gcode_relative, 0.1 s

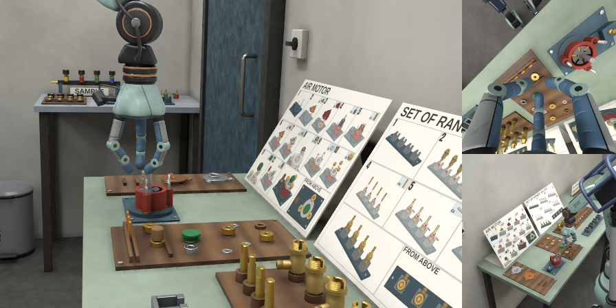R 329 -73 122, 0 0 -100, 94 35 0, 25, tips 0 -21 147, 18 10 147, -18 10 147. Base. Camera 225 -1052 364, 27 94 -22, 96 -26 4

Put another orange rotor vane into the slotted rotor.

G91 G1 X-3.8 Y-11.5 Z-3.5 A0.2 B-0.1 C11.6 S25.9
